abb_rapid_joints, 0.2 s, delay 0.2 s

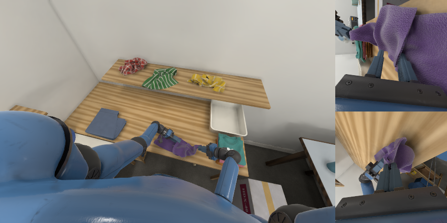R joints 18 -13 102 46 -86 -150, 399 -148 903, 27 67 -69, -67 -39 -64, 4. L joints -1 21 34 62 -83 -36, 441 18 824, -18 -87 -45, 10 44 -89, 34. Torso joints 801. Base. Camera 100 18 1716, 56 14 -82, 24 -97 0
T_ROB_R: MoveAbsJ [17.5,-13.1,101.7,46.0,-85.7,-149.8], vmax, fine, tool0;
T_ROB_R: g_MoveTo 4.4;
T_ROB_L: MoveAbsJ [-0.5,20.8,34.1,61.5,-83.3,-36.4], vmax, fine, tool0;
T_ROB_L: g_MoveTo 34.1;
Set_torso [801.0];
Set_base [0.0,0.0,0.0];

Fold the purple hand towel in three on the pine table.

T_ROB_R: MoveAbsJ [17.5,-13.1,101.7,46.0,-85.7,-149.7], vmax, fine, tool0;
T_ROB_R: g_MoveTo 4.7;
T_ROB_L: MoveAbsJ [-0.8,18.9,39.1,61.4,-84.5,-33.5], vmax, fine, tool0;
Set_base [0.1,0.0,0.0];
